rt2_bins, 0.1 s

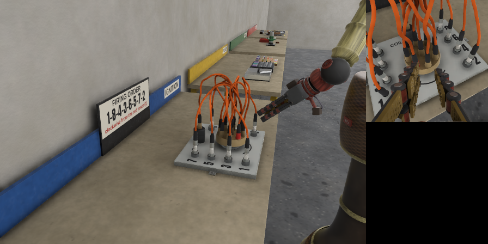R 593 142 189, 54 -50 -67, -69 -72 -1, 27. Base. Camera 925 1185 572, -2 -93 -37, -100 2 1

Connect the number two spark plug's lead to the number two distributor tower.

0 123 133 139 137 138 128 203 128 128 128
